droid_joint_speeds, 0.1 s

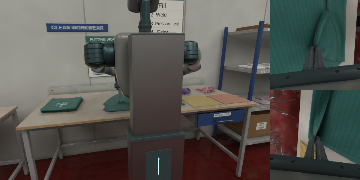R joints 75 37 -103 50 103 -109 -79, 543 -441 830, -71 -2 -70, 70 2 -71, 5. L joints 79 5 -104 41 111 -94 -54, 653 75 832, -46 -2 -89, -89 -3 46, 5. Torso joints 744. Base. Camera -761 202 1285, 95 -17 -24, -18 -98 -2

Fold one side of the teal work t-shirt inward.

[0.03, 0.10, 0.01, 0.20, 0.02, 0.00, 0.11, 0.82, 0.14, 0.10, -0.28, 0.30, 0.28, 0.16, 0.12, 0.82, -0.005, 0.000, 0.000, 0.00]
